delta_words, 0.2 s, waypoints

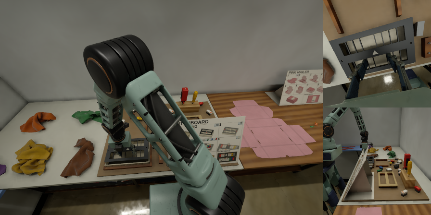R -205 700 298, 0 100 0, 100 0 8, 69. Base. Camera 780, 0 73 69, 100 0 0

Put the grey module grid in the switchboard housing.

R down 5 near 12 tipaway 0 close 8 B500500500
